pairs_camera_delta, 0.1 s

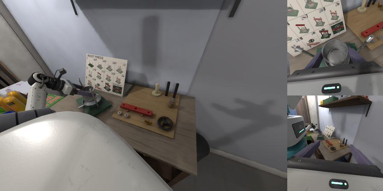R 424 147 47, -55 -40 73, 83 -32 46, 128. L -384 -25 686, 48 19 85, 73 45 -52, 91. Base. Head 43 41. Camera 551, 0 -75 -66

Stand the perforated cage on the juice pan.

R: position x=+0 y=+0 z=+0 | L: position x=+0 y=+10 z=+7 rotation rx=+0.1 ry=+0.0 rz=-0.1 grip=-4 | base forward=+0 left=+0 turn_left=+0.0 | head pan=-0.1 tilt=+0.0
